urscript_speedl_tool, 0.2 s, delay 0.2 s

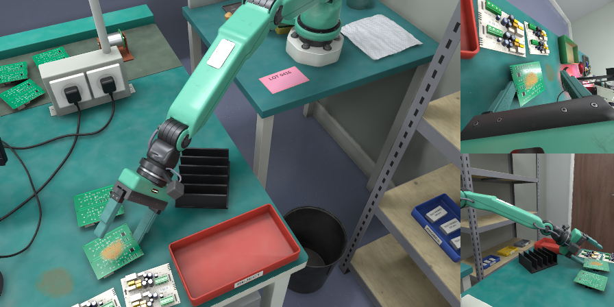R -208 701 404, -48 55 -69, -48 -82 -32, 90. Camera 754, 0 75 66, 100 -1 0

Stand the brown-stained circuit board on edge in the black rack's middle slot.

speedl(in_tool([-0.026, 0.012, -0.007, 0.02, -0.02, -0.26]), a=5)
rq_move(46)
